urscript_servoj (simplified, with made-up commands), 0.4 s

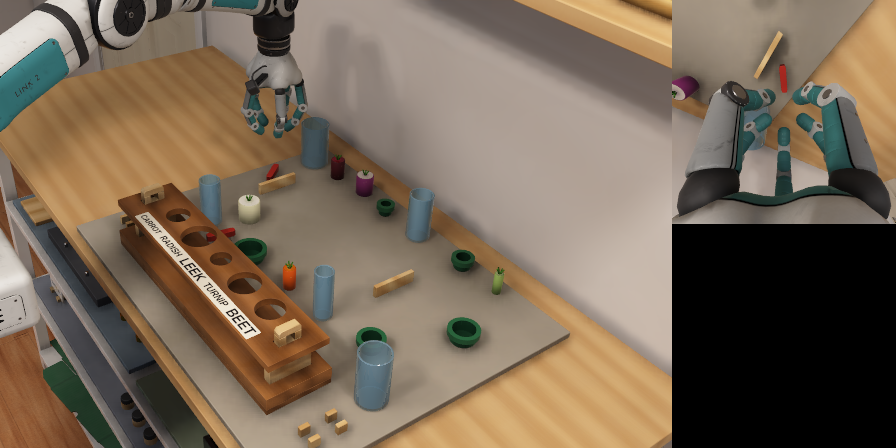R joints -23 67 42 0 71 -48, 739 286 973, 0 -1 -100, 32 95 -1, 41, tips 0 -30 147, 29 -9 147, 15 20 147, -18 25 147, -23 -8 147. Torso joints 754. Base. Camera 3 -905 1729, 49 65 -58, 82 -58 4
servoj([-0.3975, 1.1715, 0.7333, -0.0026, 1.2395, -0.8461])
rq_move(189)
set_thumb([0.000, -0.030, 0.147])
set_index([0.029, -0.009, 0.147])
set_middle([0.015, 0.020, 0.147])
set_ring([-0.018, 0.025, 0.147])
set_little([-0.023, -0.008, 0.147])
set_torso([0.754])
set_base([0.000, 0.000, 0.0000])

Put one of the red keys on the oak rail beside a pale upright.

servoj([-0.3988, 1.2300, 0.7192, -0.0027, 1.1948, -0.8448])
rq_move(188)
set_index([0.029, -0.010, 0.147])
set_middle([0.014, 0.020, 0.147])
set_little([-0.023, -0.007, 0.147])
